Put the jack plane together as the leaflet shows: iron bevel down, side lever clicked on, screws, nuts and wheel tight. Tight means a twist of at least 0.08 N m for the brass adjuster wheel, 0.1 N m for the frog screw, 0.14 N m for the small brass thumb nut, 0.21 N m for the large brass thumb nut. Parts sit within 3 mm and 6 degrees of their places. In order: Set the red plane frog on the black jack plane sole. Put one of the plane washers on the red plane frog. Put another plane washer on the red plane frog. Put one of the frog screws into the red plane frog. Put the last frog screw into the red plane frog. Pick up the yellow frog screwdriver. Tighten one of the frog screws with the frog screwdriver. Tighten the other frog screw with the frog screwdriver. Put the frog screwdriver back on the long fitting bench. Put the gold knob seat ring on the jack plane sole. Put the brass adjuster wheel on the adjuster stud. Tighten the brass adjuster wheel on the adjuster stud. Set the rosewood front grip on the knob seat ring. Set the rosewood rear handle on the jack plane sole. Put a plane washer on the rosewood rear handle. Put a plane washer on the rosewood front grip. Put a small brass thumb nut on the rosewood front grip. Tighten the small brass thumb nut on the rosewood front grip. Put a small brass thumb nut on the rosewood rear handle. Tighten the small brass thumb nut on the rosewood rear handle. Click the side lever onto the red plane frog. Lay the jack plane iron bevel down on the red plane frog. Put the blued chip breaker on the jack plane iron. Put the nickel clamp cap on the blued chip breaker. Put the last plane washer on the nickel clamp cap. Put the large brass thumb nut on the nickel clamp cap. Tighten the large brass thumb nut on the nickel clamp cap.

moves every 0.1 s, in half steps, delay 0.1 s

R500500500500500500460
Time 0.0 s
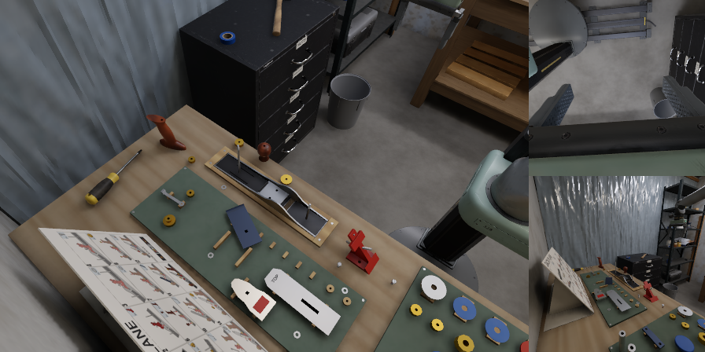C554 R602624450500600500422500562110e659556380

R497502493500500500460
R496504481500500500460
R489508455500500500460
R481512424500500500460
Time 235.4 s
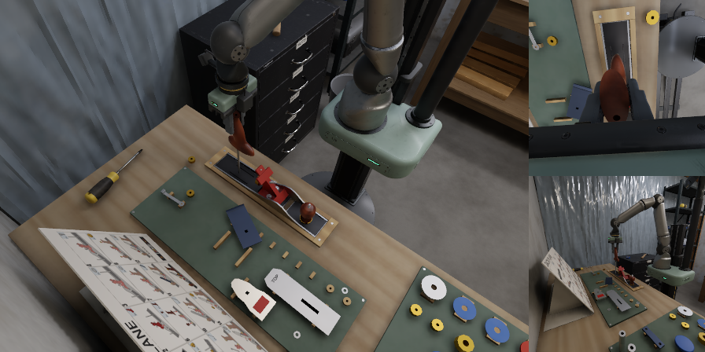C554 R488656399499600500564501577026e560558439

hold
hold
hold
R500512500
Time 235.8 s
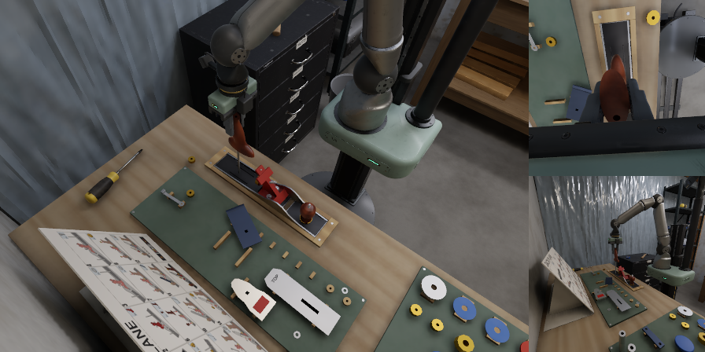C554 R488658399499600500564501577026e559558438

R500526500
R500540500
R500550500
R500554500
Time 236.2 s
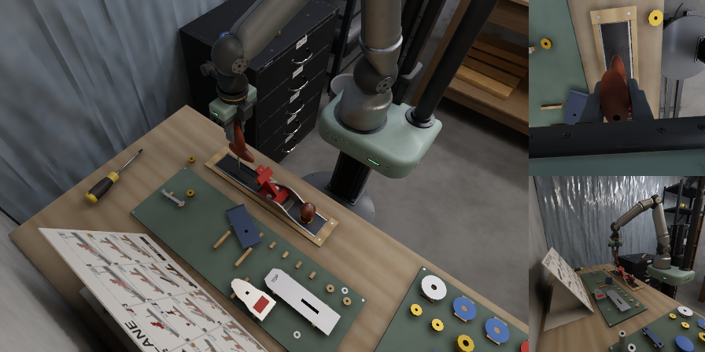C554 R488665399499600500564501577026e557558437

R500556500
R502556500
R500554500
R500552500e466514495
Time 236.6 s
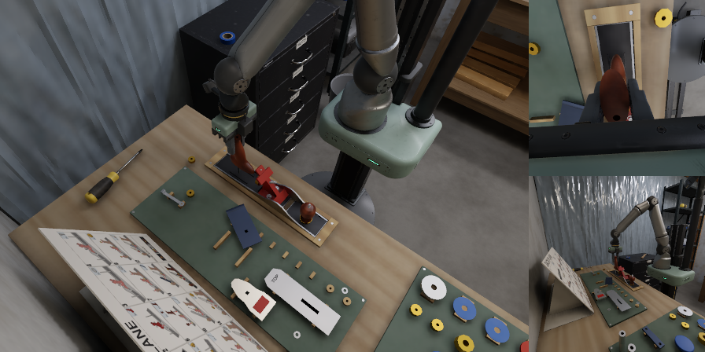C554 R488677399499600500564501577026e550561435

R500548500
R500534500
R502520500
hold
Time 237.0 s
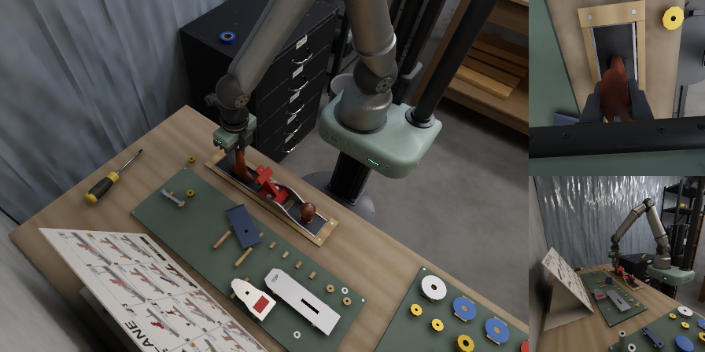C554 R488686399499600500564501577026e543564433

R500502500
hold
hold
R500500502500500500514
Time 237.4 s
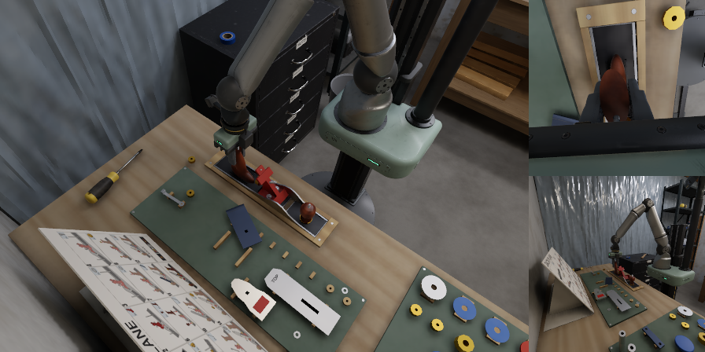C554 R488687399499600500564501577026e543564433

hold
hold
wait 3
R500476500
R500454500
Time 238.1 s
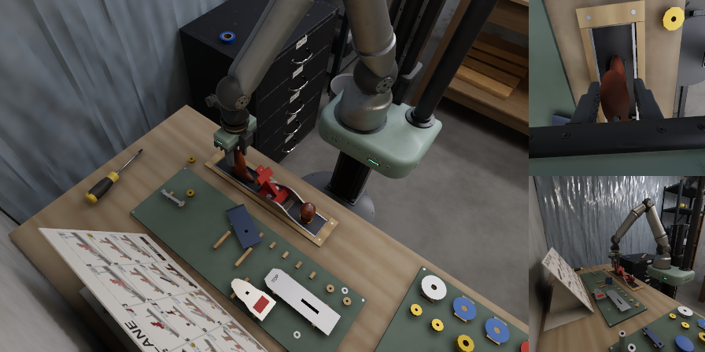C554 R488687400499600500564501577040e543564433

R502444500
R500442498
R500430498
R503424495500500500479
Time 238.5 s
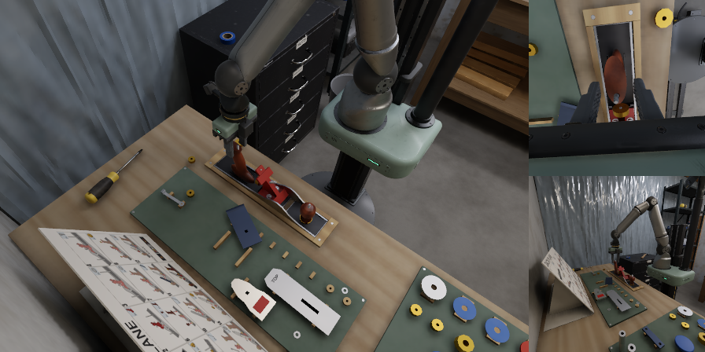C554 R488675399499600500564501577040e550561436

R514440464
R525464430
R530492410
R532512407
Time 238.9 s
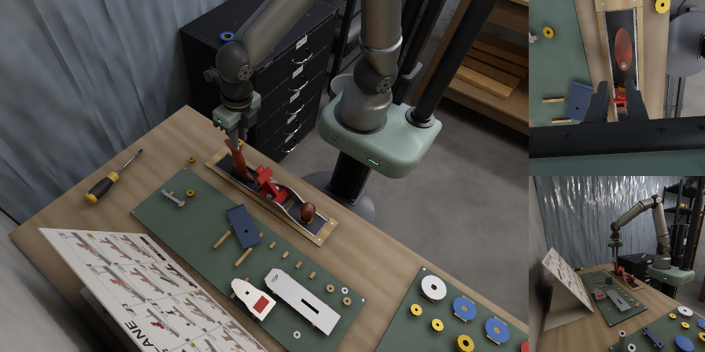C554 R491662391499600500564501577019e557559436

R533522405
R533522405
R533520405500498500500
R533520403
